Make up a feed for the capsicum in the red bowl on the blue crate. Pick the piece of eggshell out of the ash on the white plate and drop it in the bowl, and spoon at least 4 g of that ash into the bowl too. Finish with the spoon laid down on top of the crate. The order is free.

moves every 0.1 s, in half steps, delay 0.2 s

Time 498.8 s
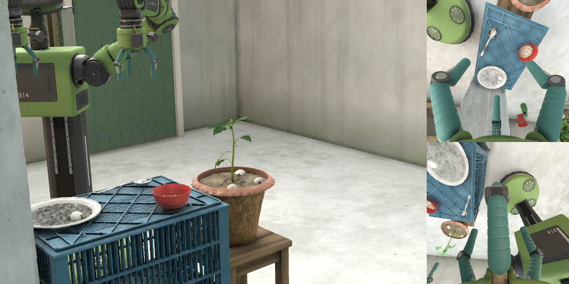C516 R348579729500600500401500514102e291536766 L436581722500600500599500486102e452543788

hold
L502500501
L506502502500496500500
L514506507500492500500
L526512511499486502500
L536518517497482501500
L544524520497476501500e524524529
L549532524499472502500e527528533
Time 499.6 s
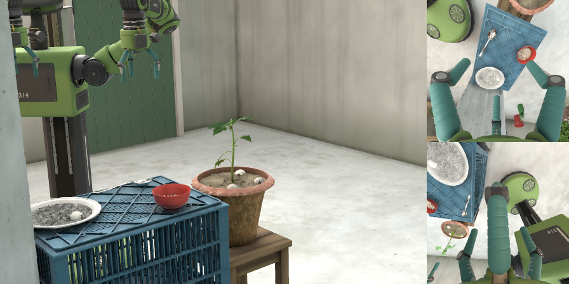C516 R348579729500600500401500514102e291536766 L439583724500600500600500492102e454544789

L550540526501468504500e529536533
L551550529501466504500e533548533
L545560529502466507500e534558531
L538570526502466507500
L525576519504466508500
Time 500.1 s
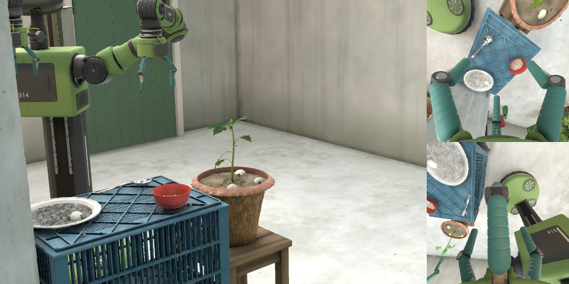C516 R348579729500600500401500514102e291536766 L449591729497600498599503514102e460552796

L512582513504468508500e528574510
L497584503504472508500e524578498
L482584496504478506500e520584486
L467580486504482506500e513580475
L454574480503486503500e509574469
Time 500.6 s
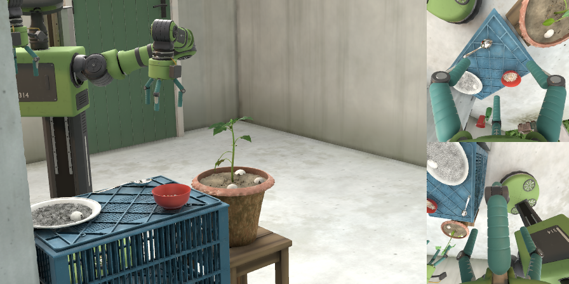C516 R348578729500600500401500514102e291536766 L453608732491600499593509537102e467567800

L442564471502488501500e502566458
L435554467501492498500e496558452
L430544465497496497500e491550446
Re500500500 L428534464496498494500e488540445
L428524464494500494500e486530444
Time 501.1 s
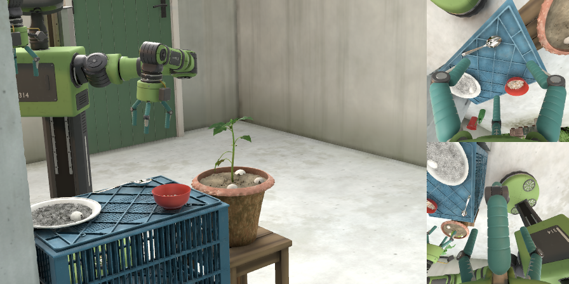C516 R348579729500600500401500514102e291536766 L442622727490600500588509546102e468582793

L432514464493500491500e484518443
L435508467493502491500e482510447
Re498500499 L444504472493502491500e484502456
L453500477492502493500e487498464
L462498480492500493500e487498470
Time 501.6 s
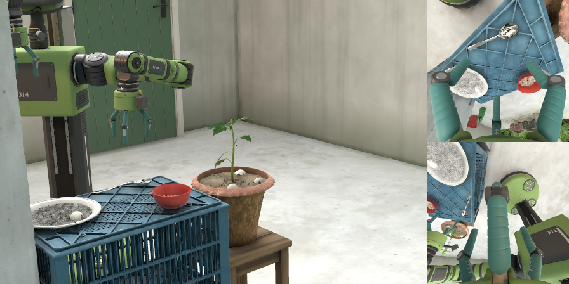C516 R348579729500600500401500514102e291536766 L428627720496600495589506546102e465589781

L471496486493500495500e491498478
L480498491495500496500
hold
hold
hold
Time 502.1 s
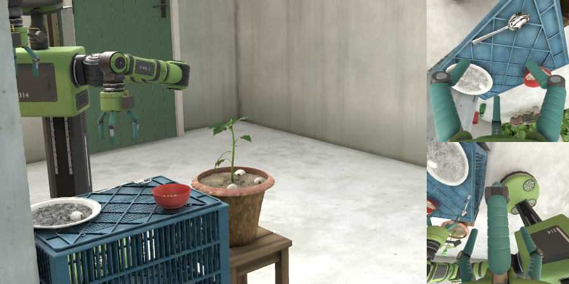C516 R348579729500600500401500514102e291536766 L421626716500600490589504545102e462589775

L484510461500502500497
L470522424500502500494
L457532394
L453536386500500500496
L454534384
L454534384498500499496e418510414
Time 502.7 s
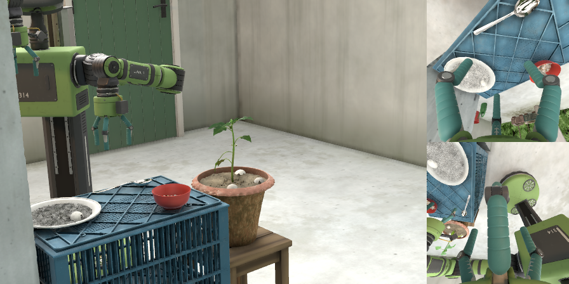C516 R348578729500600500401500514102e291536766 L416629706500600491590504544096e457591765

L454532384e413504421
L454534384498500499496
L456538389
L461544399498500499491
L470556417
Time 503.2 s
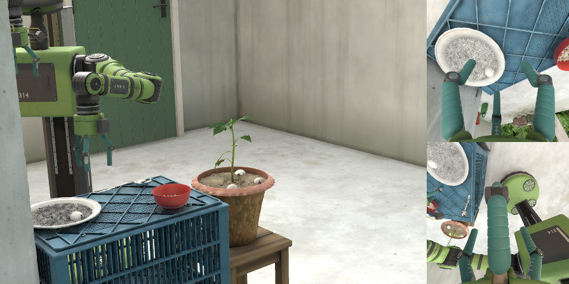C516 R348579729500600500401500514102e291536766 L407636681500600491590504544085e439594747

L478564435
L489550460
L495528479
hold
hold
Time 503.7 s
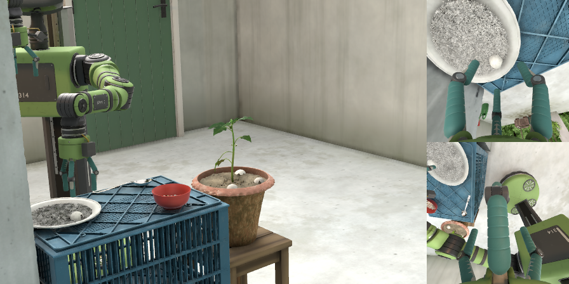C516 R348579729500600500401500514102e291536766 L400648665500600491590504544076e419596737

hold
hold
L500510500500498500495
L498518499500498500489
L497526497
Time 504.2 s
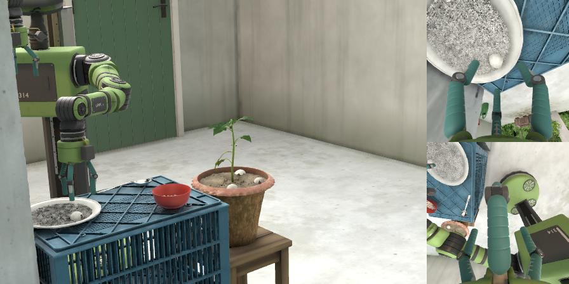C516 R348579729500600500401500514102e291536766 L400649664500600491590504544076e418596736

L495528496498500499492
L495528496
L495528496498500499497
L497528497
L499530497
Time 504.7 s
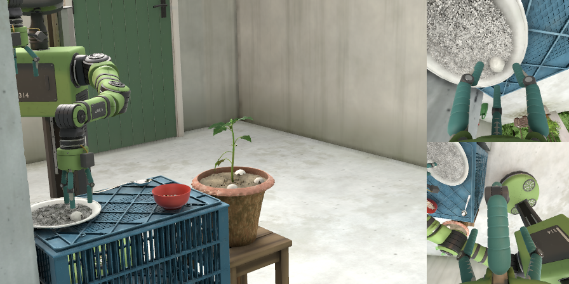C516 R348579729500600500401500514102e291536766 L399654663501599490589504545058e417598736

L499532496
L501530496499500502495
L499524497
L501516498
L498508499500500500500
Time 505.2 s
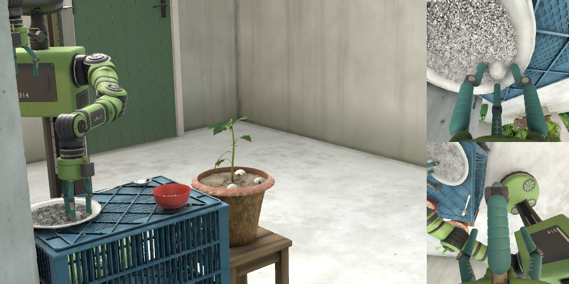C516 R348579729500600500401500514102e291536766 L399661662500599490589504545052e415601736

hold
hold
L500500500500500500491
hold
hold
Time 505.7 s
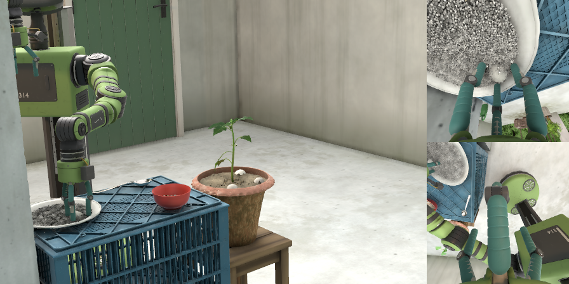C516 R348579729500600500401500514102e291536766 L399662662500599490589505545052e414602736

hold
L500500500500500500492
hold
hold
hold
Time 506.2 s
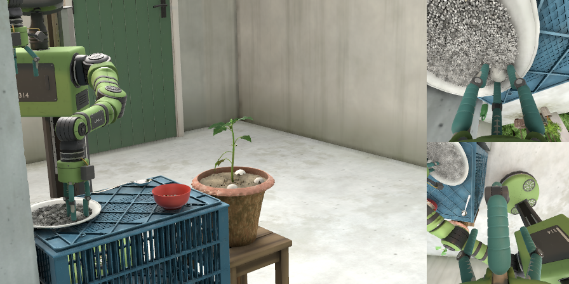C516 R348579729500600500401500514102e291536766 L399662662500599490589505545038e414602736

hold
hold
hold
hold
hold
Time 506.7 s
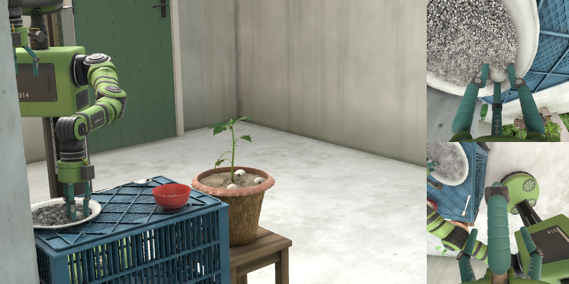C516 R348579729500600500401500514102e291536766 L399662662500599490589505545038e414602736

hold
hold
hold
L502482501
L506462502
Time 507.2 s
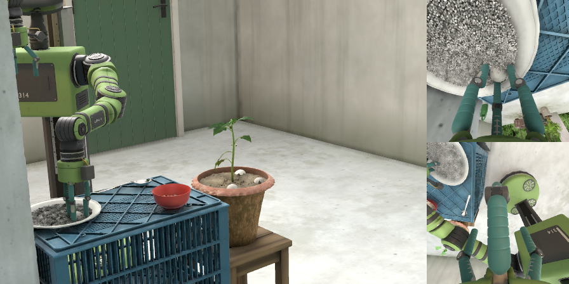C516 R348579729500600500401500514102e291536766 L399662662500599490589505545038e414602736

L518438504
L530428511
L553432519502496501500e554468517
L571446527502494501500e565472521
L592468532504492499500
